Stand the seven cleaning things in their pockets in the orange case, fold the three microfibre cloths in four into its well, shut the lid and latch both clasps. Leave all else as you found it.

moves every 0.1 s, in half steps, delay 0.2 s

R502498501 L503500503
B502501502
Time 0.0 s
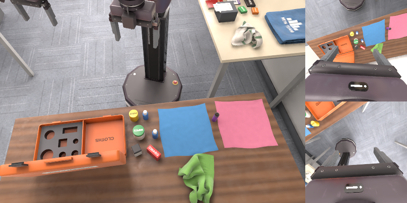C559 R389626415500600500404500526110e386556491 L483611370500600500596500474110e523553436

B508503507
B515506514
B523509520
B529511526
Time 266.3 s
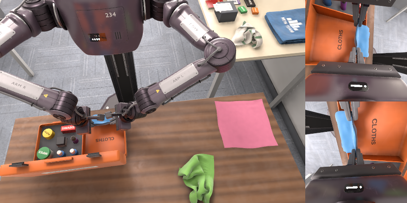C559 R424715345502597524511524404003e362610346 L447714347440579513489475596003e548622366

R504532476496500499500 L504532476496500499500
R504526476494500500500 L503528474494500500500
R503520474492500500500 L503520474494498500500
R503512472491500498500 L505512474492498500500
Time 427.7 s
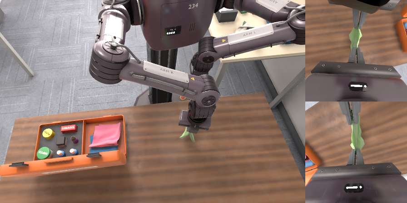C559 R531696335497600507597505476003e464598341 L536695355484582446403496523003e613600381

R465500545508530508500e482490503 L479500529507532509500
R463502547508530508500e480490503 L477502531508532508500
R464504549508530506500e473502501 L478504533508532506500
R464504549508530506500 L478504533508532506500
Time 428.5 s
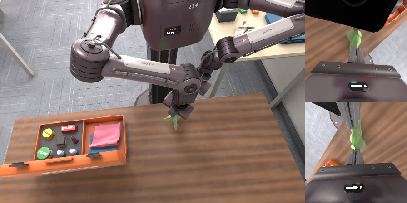C559 R515696354492598519574519435003e452599342 L527695368453583469426482564003e628604393

R466504549508532508500 L480502534508530506500
R466504549508532506500 L482504532508530506500e495502495
R465502547508530506500e463510508 L482504532508530508500e495500495
R465502547508530508500 L482502532508530508500
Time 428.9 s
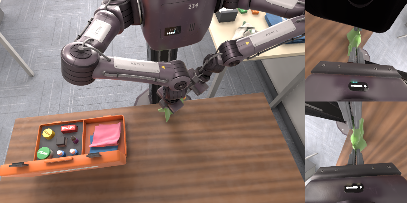C559 R507697365492596527555527421003e443603343 L523696375443581487444473579003e628605393

R466502549508530508500 L482502534508530508500
R468504548508528506500 L482502534508530506500
R473502538506524507500 L487502527505524505500
R481502528504518505500 L491502519504518505500
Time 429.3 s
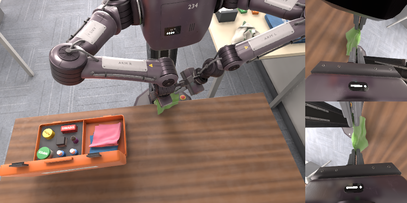C559 R499698375494594535534535413003e434606346 L519697382438578506465465587003e626606390

R492500515 L497500511503510503500
hold
R501498502
hold
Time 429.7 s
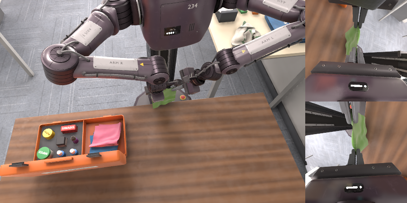C559 R496698380496593537524537410003e431607347 L517697385437576516477462589003e625606389

hold
hold
hold
hold
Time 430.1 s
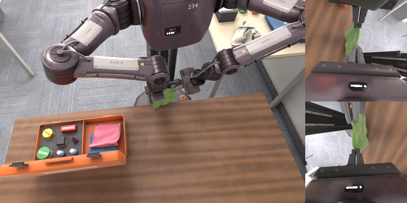C559 R496698380495593537524537410003e431607347 L517697385437576515476462589003e625606389

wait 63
B499494498
B498484496
B498473493
B497463490
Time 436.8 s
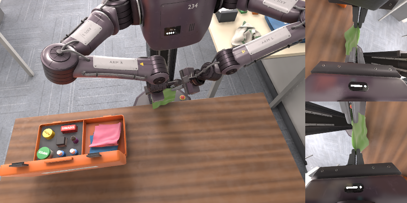C559 R494698380495593537523537410003e428607347 L515697385436575516477462590003e621606388

R490500501502502499500 B495455487
R494500502 L494500502 B494449486
B494445485
B494442484
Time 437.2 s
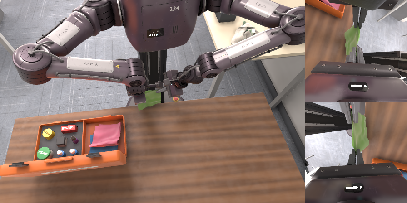C559 R471698377497592538519538410003e405607348 L492697382437576518480462590003e600606381

B494442484
B494445485
B494449486
B495455487
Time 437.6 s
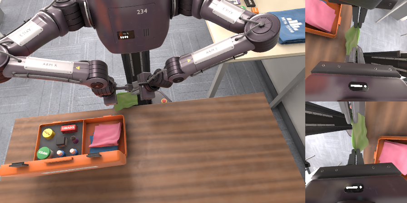C559 R442698376499592538515538409003e375607349 L463697379439576521485462591003e571606374

B496463489
B497473492
B498483496
hold
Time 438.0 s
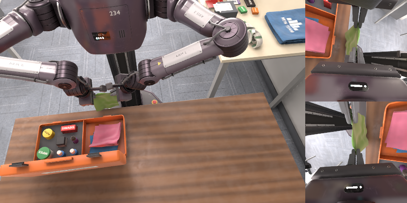C559 R422698376500592538512538408003e355607352 L444697379439576523488462592003e552606370

hold
hold
hold
hold
